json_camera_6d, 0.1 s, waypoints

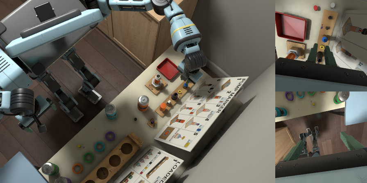R -371 104 1065, -3 35 94, -67 69 -28, 110. L 234 -57 1347, -4 35 94, 72 66 -22, 22. Base. Camera 1328, 3 -35 -94
{"right": {"position": [-0.371, 0.104, 1.065], "rotation": [0.744, 0.634, -0.210, -0.667, 0.690, -0.281], "gripper": 0.110}, "left": {"position": [0.234, -0.057, 1.347], "rotation": [0.696, -0.663, 0.275, 0.717, 0.662, -0.219], "gripper": 0.022}, "base": [0.000, 0.000, 0.000]}

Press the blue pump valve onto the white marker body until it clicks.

{"right": {"position": [-0.371, 0.104, 1.065], "rotation": [0.744, 0.635, -0.210, -0.667, 0.690, -0.280], "gripper": 0.110}, "left": {"position": [0.243, -0.053, 1.361], "rotation": [0.700, -0.661, 0.268, 0.713, 0.664, -0.226], "gripper": 0.022}, "base": [0.000, 0.000, 0.000]}
